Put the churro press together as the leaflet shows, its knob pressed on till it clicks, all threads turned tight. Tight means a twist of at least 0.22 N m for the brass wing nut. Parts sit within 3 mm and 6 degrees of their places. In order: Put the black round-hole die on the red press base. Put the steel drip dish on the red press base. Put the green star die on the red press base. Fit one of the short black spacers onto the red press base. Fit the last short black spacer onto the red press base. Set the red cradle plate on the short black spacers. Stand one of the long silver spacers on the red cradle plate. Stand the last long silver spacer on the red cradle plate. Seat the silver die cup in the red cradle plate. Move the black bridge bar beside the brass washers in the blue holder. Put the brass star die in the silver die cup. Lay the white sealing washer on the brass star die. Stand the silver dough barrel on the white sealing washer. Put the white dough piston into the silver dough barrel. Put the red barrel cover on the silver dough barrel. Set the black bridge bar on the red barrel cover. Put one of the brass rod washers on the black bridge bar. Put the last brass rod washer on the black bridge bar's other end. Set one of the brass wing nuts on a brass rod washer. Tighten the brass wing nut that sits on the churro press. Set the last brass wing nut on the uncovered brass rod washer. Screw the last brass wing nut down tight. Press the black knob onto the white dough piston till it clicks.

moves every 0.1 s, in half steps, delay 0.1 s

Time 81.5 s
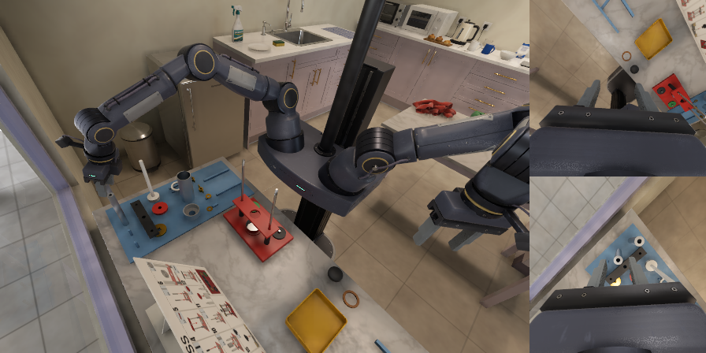C545 R397644369476597499496500600040e463564423 L602602307500600500401500513063e662554356

R501506503
R501518503
R501534503
R499544502
R501544503
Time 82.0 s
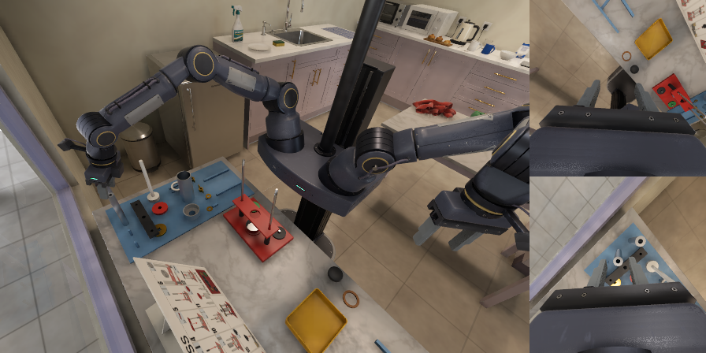C545 R397649369476597499496500600040e462567422 L602602307500600500401500513063e662554356

R501538503
R501524503
R501514503
R501506503
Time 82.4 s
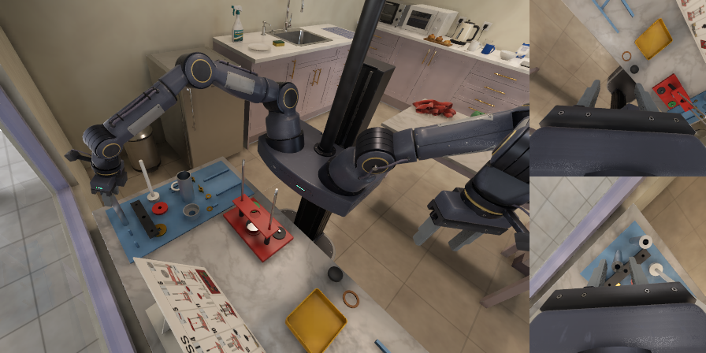C545 R397656369476597499496500600040e462569421 L602602307500600500401500513063e662554356

hold
hold
R499498502500500500475
hold
hold
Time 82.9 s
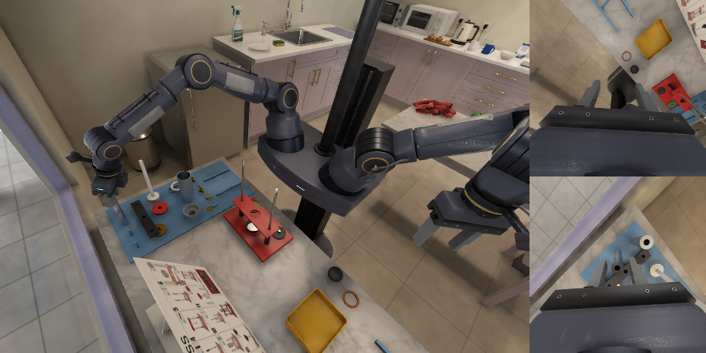C545 R396657369476597499496500600040e461570421 L602602307500600500401500513063e662554356

hold
hold
hold
R501492503
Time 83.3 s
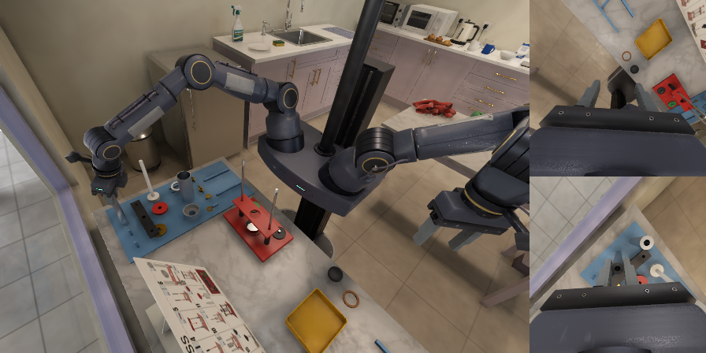C545 R396657369476597499496500600019e461570421 L602602307500600500401500513063e662554356

R501478503
R502458501
R503436502
R518430501
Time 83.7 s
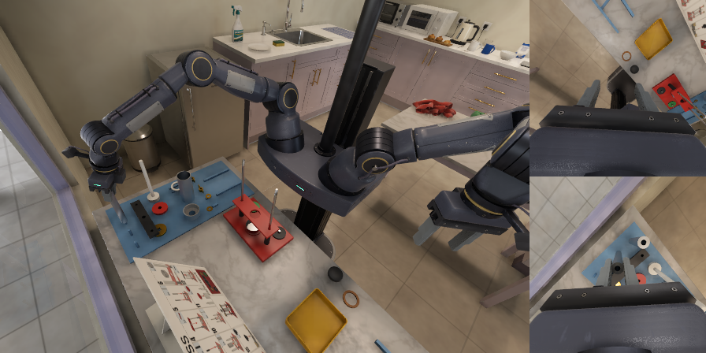C545 R397649369476597499496500600019e463566422 L602602307500600500401500513063e662554356

R539440497500498500500
R563450494500496500500e527444517
R585450493500496500500
R596448492500496500500
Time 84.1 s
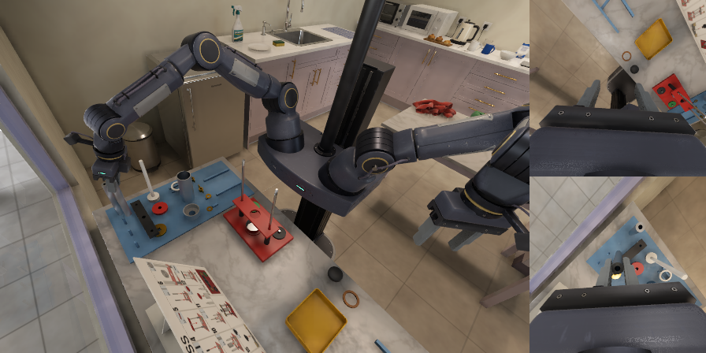C545 R409638368476597499494500600019e469553426 L602602307500600500401500513063e662554356

R597448491500496500500
R597448491500496500500
R596448492501496498500
R596448492501496498500
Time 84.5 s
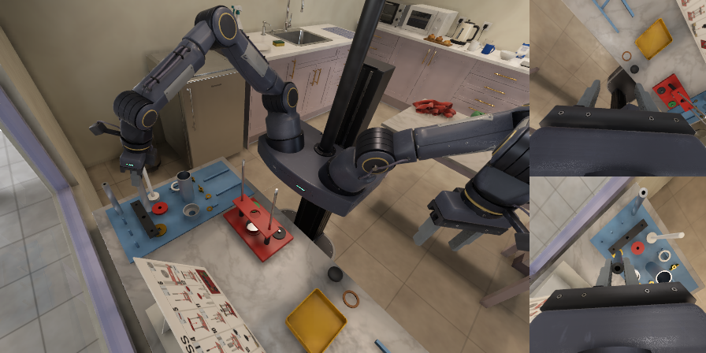C545 R430627365476597498491500600019e480540430 L602602307500600500401500513063e662554356

R599448492
R599448492500496500500
R596448492
R596448492500496500500
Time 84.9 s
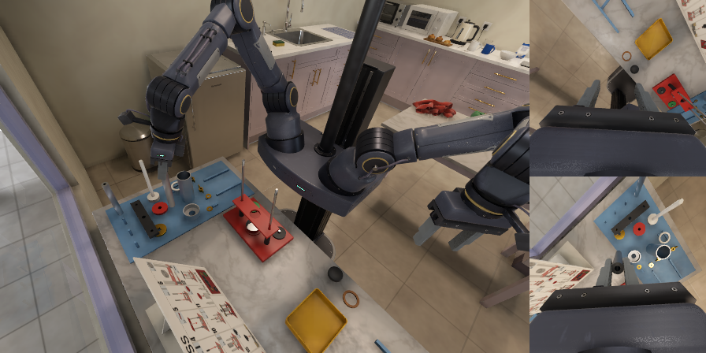C545 R451616363476597497489500599019e490531434 L602602307500600500401500513063e662554356

R594450491500496500500
R597448491499496497500
R596448492499496497500
R598448493500496500500
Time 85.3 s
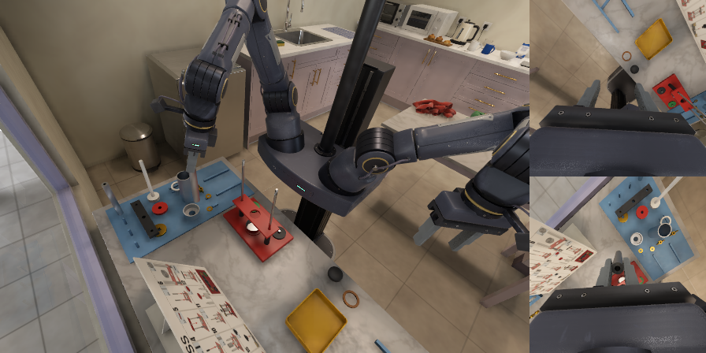C545 R471605360476597496486500599019e498526437 L602602307500600500401500513063e662554356

R596450492500496500500e527488506
R596450492500496500500e524490502
R596448492500496500500
R596448492500496500500
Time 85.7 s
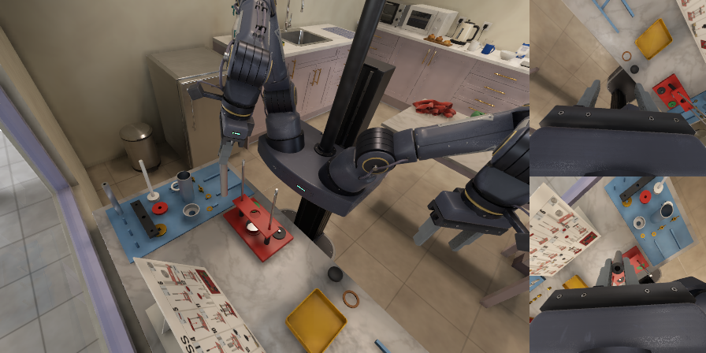C545 R492594358476597496483500599019e504524437 L602602307500600500401500513063e662554356

R596448492500496500500
R593450493500496500500
R586454494500496500500
R569462495
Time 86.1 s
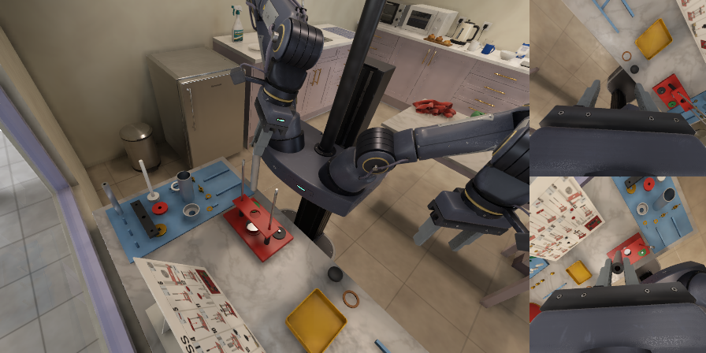C545 R512584355476597495480500598019e511523435 L602602307500600500401500513063e662554356

R548474497499498497500
R525486500
hold
R501498503
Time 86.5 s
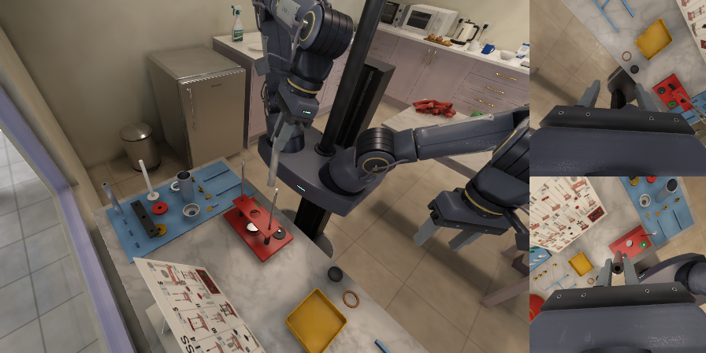C545 R519581354477597495479500598019e513523434 L602602307500600500401500513063e662554356

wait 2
R508500502
R518502501
R521508500
R518514501
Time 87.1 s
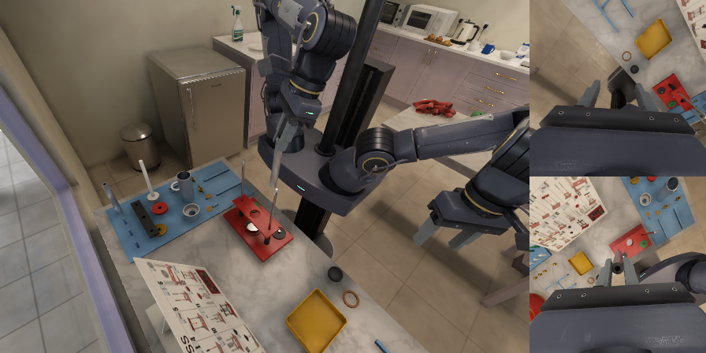C545 R521581354477597495479500598019e514523433 L602602307500600500401500513063e662554356

R511514501
R505510503
R501508503
R500506504
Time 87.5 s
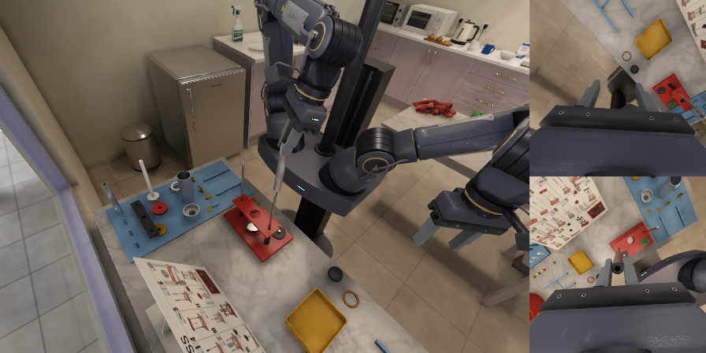C545 R523584354477597495479500598019e515523432 L602602307500600500401500513063e662554356

hold
hold
hold
R499510502
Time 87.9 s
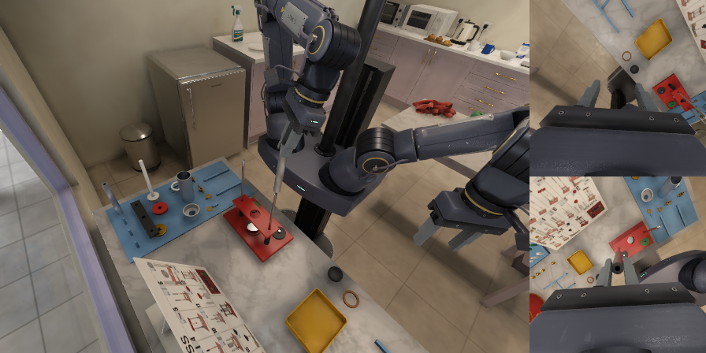C545 R523585354477597495479500598019e514523432 L602602307500600500401500513063e662554356

R499524502
R501546503
R500564504
R500578504
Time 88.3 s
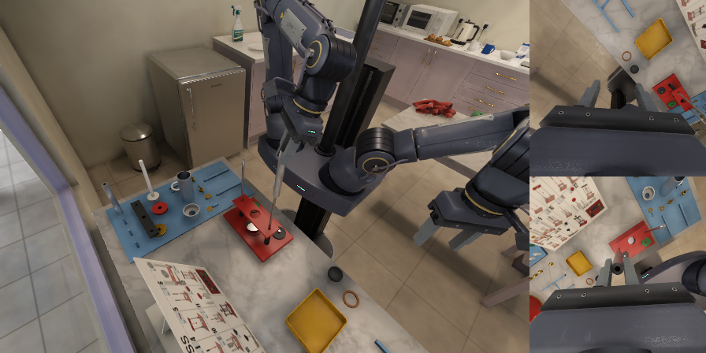C545 R523593354477597495479500598018e514523431 L602602308500600500401500513063e662554356

R497590501
R499582502
R500582504
R501582503
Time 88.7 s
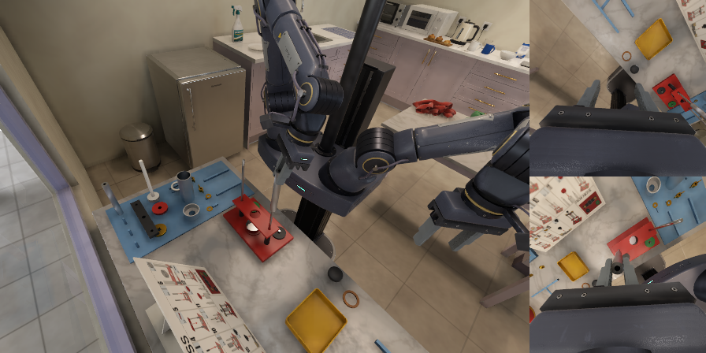C545 R523612354477597495479500598018e514525426 L602602307500600500401500513063e662554356

R501580503e497518464
R499572502
R499562502
R499542502
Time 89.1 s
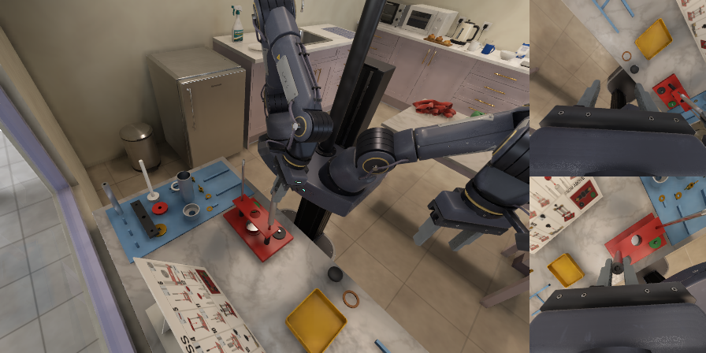C545 R523629354477597495479500598018e514529419 L602602307500600500401500513063e662554356

R499524502500500500514
R499510502
hold
hold
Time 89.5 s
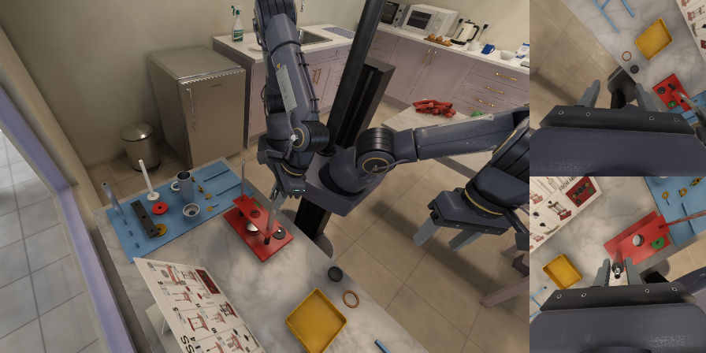C545 R523632354477597495479500598032e514530417 L602602307500600500401500513063e662554356

hold
hold
R500486504
R500470504
R496448503
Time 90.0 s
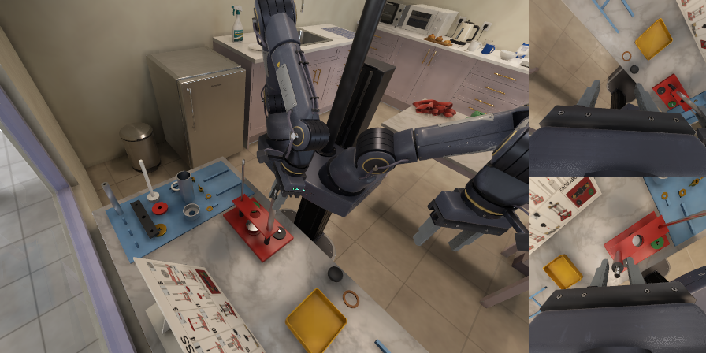C545 R523629354477597495479500598032e514529418 L602602307500600500401500513063e662554356

R488432505500500500508
R467436509
R445452512
R421478518
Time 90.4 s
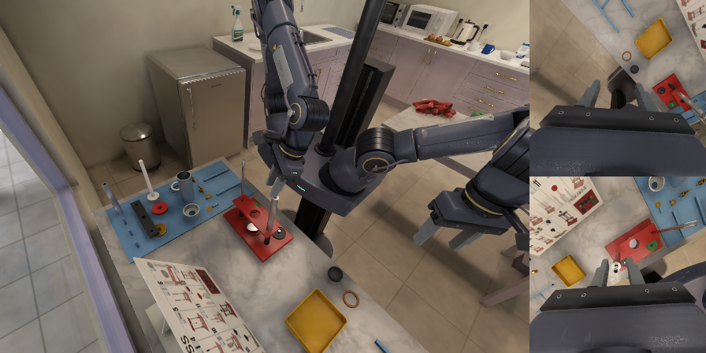C545 R517617355477597495479500598035e511526426 L602602307500600500401500513063e662554356

R404496519
R398506523
R398506523499500502500
R395506523
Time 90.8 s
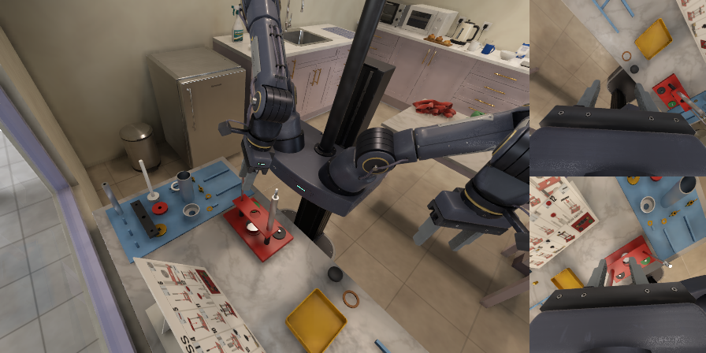C545 R495617359477597495479500598040e504526433 L602602307500600500401500513063e662554356

R398506523
R399506521
R399506521e462512515
R399506521
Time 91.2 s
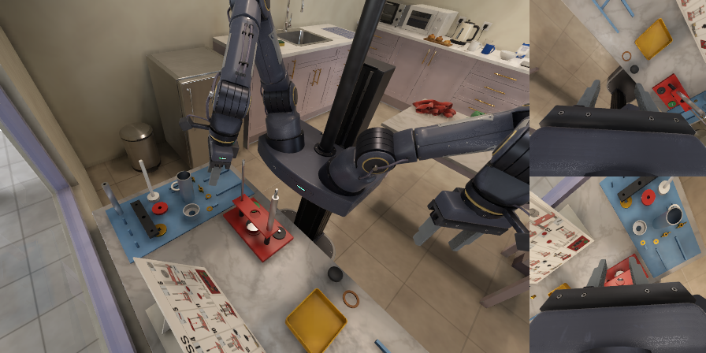C545 R473619363477597495479500598040e496527437 L602602307500600500401500513063e662554356

R398508523
R398506523
R398506523
R397508524
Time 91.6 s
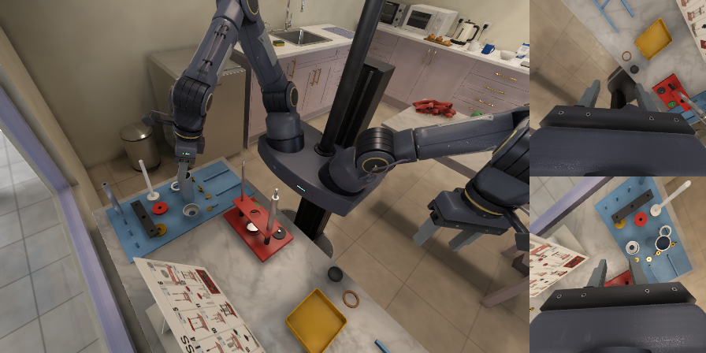C545 R451620368477597495479500598040e489531438 L602602307500600500401500513063e662554356

R398512523
R398516523
R399520521
R400524522
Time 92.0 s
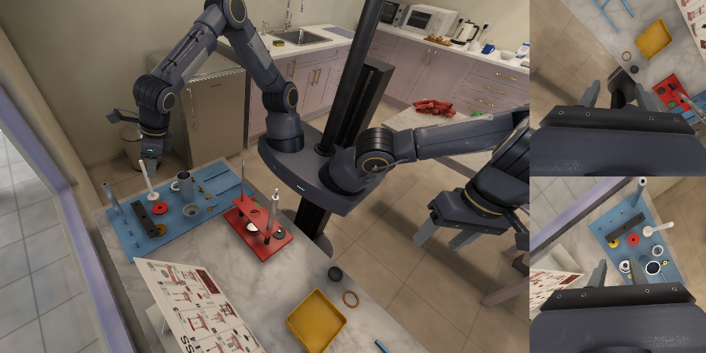C545 R429624372477597495479500598040e480537437 L602602307500600500401500513063e662554356

R401530520
R403534521
R406538520
R408544521
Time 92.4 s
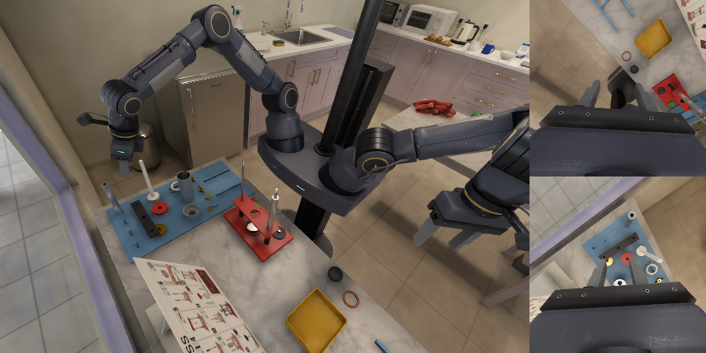C545 R408631376477597495479500598040e470547435 L602602307500600500401500513063e662554356

R413546520
R418546518
R428544514
R451530509
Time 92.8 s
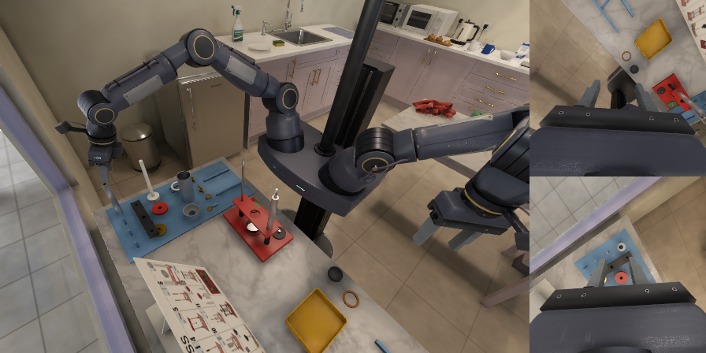C545 R391641380477597495479500598040e461561432 L602602307500600500401500513063e662554356

R470518508
R488506505
R498502503
hold
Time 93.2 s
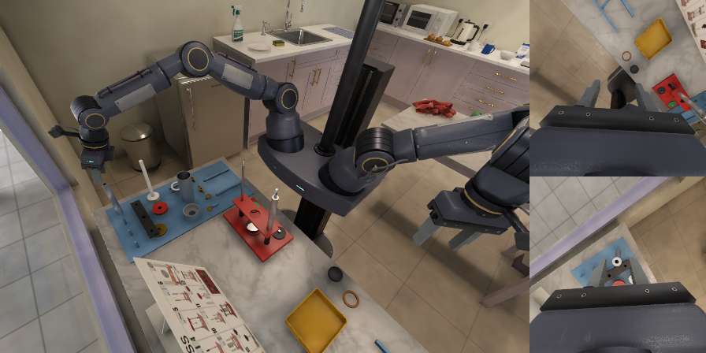C545 R387644381476597495479500598040e459565431 L602602307500600500401500513063e662554356

hold
R502506501
R505516498
R505532498
R504544500
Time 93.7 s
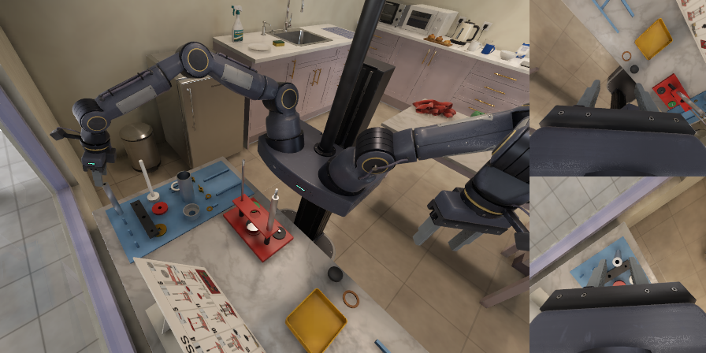C545 R387648380476597495479500598040e459566431 L602602307500600500401500513063e662554356

R501546503
R501536503
R501524503e490518501
R502516501
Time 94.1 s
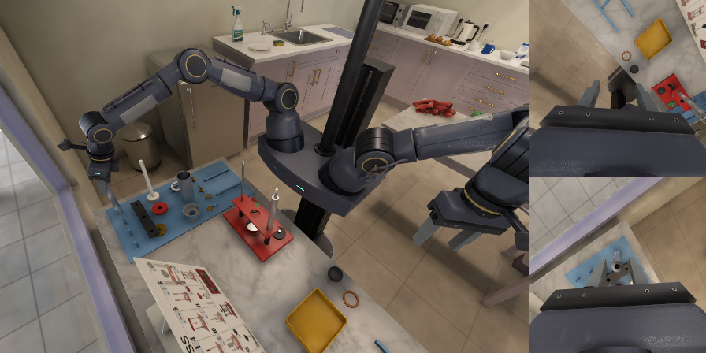C545 R387656380476597495479500598040e457570430 L602602307500600500401500513063e662554356

hold
hold
R501498503500500500475
hold
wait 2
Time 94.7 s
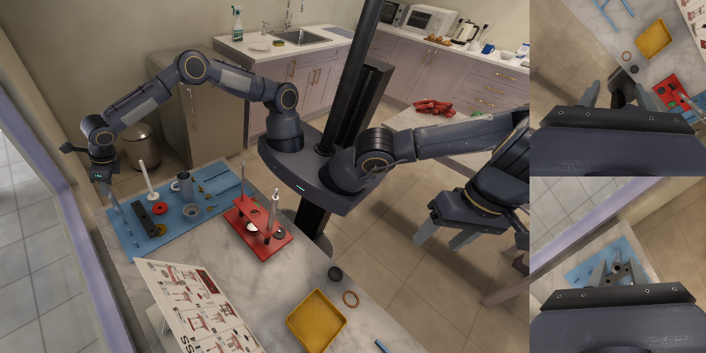C545 R387657380476597495479500598040e457571430 L602602307500600500401500513063e662554356

hold
hold
R501496503
R501486503
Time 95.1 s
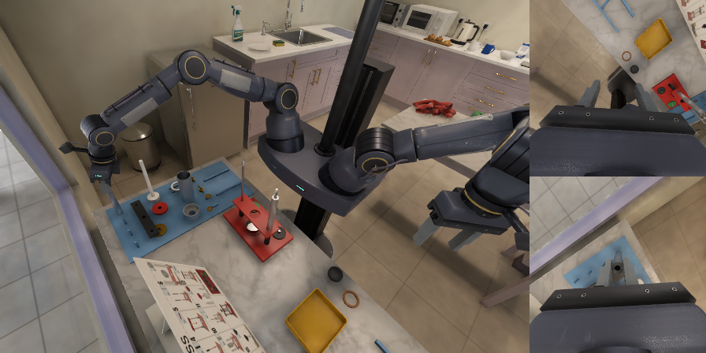C545 R387657380476597495479500598019e457571430 L602602307500600500401500513063e662554356

R502470501
R502446501
R506430501
R526434503500498500500
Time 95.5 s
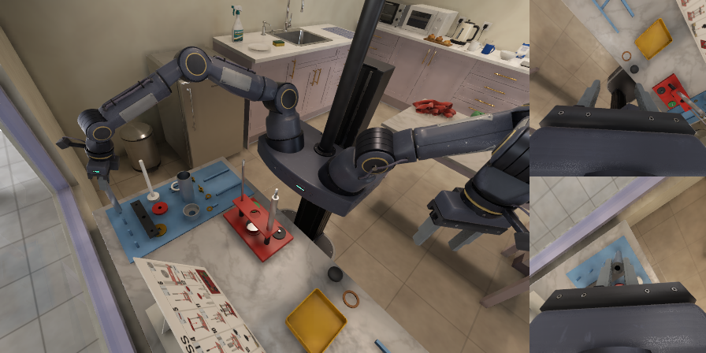C545 R387649380476597495479500598019e459566432 L602602307500600500401500513063e662554356

R551442503500494500500
R571446504500492500500
R587444505500492500500
R594442505500492500500
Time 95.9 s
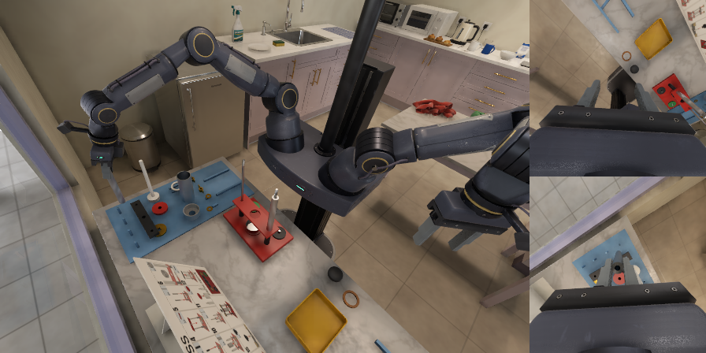C545 R399637380476597494475500597019e466550437 L602602307500600500401500513063e662554356

R597444504500492500500
R592446504501492498500
R594444505501490498500
R594442505501490498500
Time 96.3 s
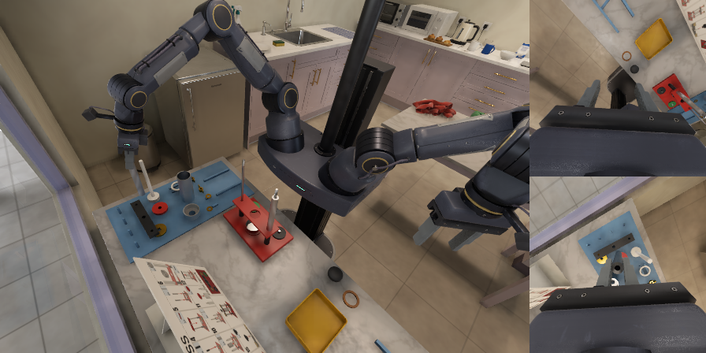C545 R419625381477597493469500595019e478536444 L602602307500600500401500513063e662554356

R594444505500492500500
R595444503500492500500
R594444505500492500500
R592444504499492497500
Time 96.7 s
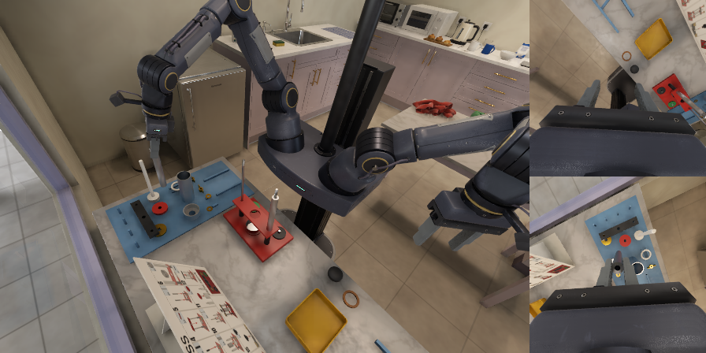C545 R439613381477597491463499593019e489528452 L602602307500600500401500513063e662554356

R592444504499492497500
R594442505500490500500
R594442505500490500500
R594444505500492500500
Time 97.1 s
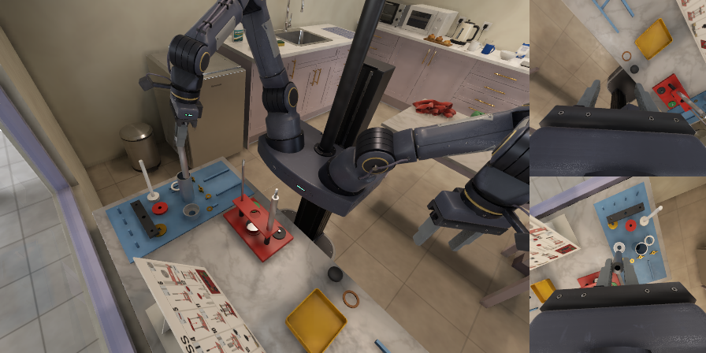C545 R459602382478597489457500590019e498523460 L602602307500600500401500513063e662554356

R594444505501492498500
R594444505501490498500
R591446505500492500500
R587446505500492500500
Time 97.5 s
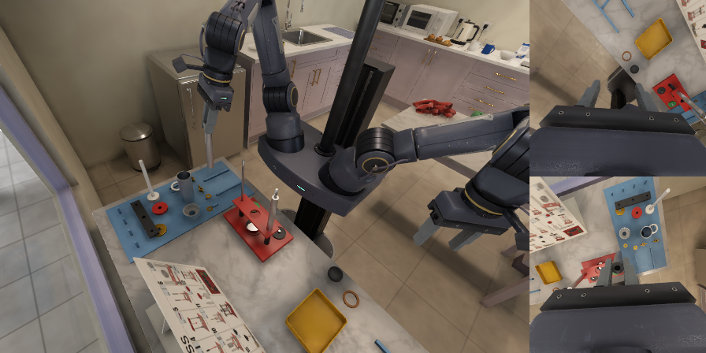C545 R479590382479597488451500587019e504521466 L602602307500600500401500513063e662554356

R578452505500492500500
R555466504
R533480503498498499500
R517490503499498497500
